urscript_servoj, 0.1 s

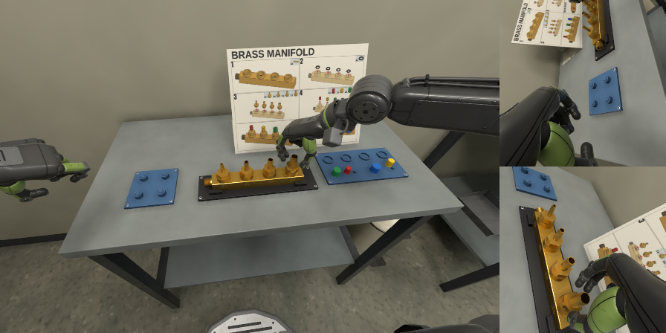R joints 117 57 -119 116 95 -43 11, 458 -167 967, 0 0 -100, 69 73 0, 34, tips 15 22 124, 24 71 125, 6 72 125, -10 40 66, -22 39 60. L joints 49 95 -35 128 100 -57 -32, 388 327 1022, 32 19 -93, -50 86 0, 22, tips 17 -21 106, 17 -73 107, 6 -43 74, -10 -40 66, -21 -39 60. Torso joints 378. Base. Head -7 47. Camera 100 -9 1347, 67 -8 -74, -12 -99 0
servoj([2.0468, 0.9944, -2.0688, 2.0171, 1.6537, -0.7469, 0.1839]) # right
rq_move(163) # right
set_thumb([0.015, 0.022, 0.124]) # right
set_index([0.024, 0.071, 0.125]) # right
set_middle([0.006, 0.072, 0.125]) # right
set_ring([-0.010, 0.040, 0.066]) # right
set_little([-0.022, 0.039, 0.060]) # right
servoj([0.8544, 1.6643, -0.6130, 2.2325, 1.7417, -0.9911, -0.5524]) # left
rq_move(197) # left
set_thumb([0.017, -0.021, 0.106]) # left
set_index([0.017, -0.073, 0.107]) # left
set_middle([0.006, -0.043, 0.074]) # left
set_ring([-0.010, -0.040, 0.066]) # left
set_little([-0.021, -0.039, 0.060]) # left
set_torso([0.378])
set_base([0.000, 0.000, 0.0000])
set_head([-0.1221, 0.8256])

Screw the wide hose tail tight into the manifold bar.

servoj([1.8385, 1.0053, -1.8257, 1.8781, 1.9259, -0.8939, -0.3810]) # right
set_index([0.024, 0.070, 0.125]) # right
servoj([0.8556, 1.6629, -0.6108, 2.2316, 1.7426, -0.9949, -0.5520]) # left
set_base([0.000, 0.000, -0.0001])
set_head([-0.1232, 0.8251])
